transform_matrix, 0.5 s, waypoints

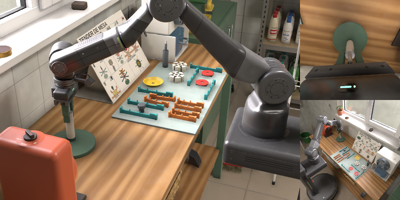R 685 217 118, 1 0 -100, -20 98 0, 27. Base. Camera 1 1255 859, 31 -82 -49, -94 -35 1
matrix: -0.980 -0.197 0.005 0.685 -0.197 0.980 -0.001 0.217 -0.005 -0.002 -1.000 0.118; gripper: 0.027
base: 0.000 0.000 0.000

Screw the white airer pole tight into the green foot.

matrix: -0.980 -0.198 0.007 0.689 -0.198 0.980 -0.001 0.218 -0.006 -0.002 -1.000 0.116; gripper: 0.000
